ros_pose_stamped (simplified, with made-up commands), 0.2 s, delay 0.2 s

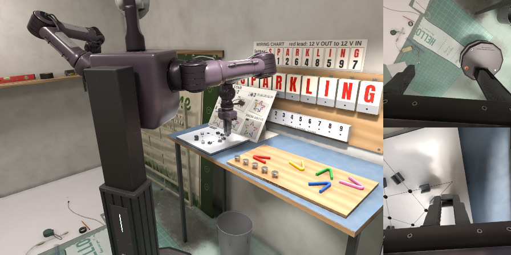R 475 -232 79, -1 0 -100, -62 -78 1, 19. L 327 463 331, 0 0 -100, 0 -100 0, 110. Base. Camera -777 -601 571, 86 40 -33, 40 -91 -5
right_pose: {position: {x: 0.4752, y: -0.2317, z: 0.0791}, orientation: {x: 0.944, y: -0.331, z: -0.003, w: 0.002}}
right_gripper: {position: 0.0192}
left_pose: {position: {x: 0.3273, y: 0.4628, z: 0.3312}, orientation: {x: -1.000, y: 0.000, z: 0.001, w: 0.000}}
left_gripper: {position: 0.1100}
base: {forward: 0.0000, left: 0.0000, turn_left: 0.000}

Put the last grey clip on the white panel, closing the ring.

right_pose: {position: {x: 0.5322, y: -0.1504, z: 0.0787}, orientation: {x: 0.953, y: -0.304, z: -0.002, w: 0.001}}
right_gripper: {position: 0.0001}
left_pose: {position: {x: 0.3272, y: 0.4626, z: 0.3312}, orientation: {x: -1.000, y: 0.000, z: 0.002, w: 0.000}}
base: {forward: -0.0001, left: -0.0001, turn_left: 0.000}
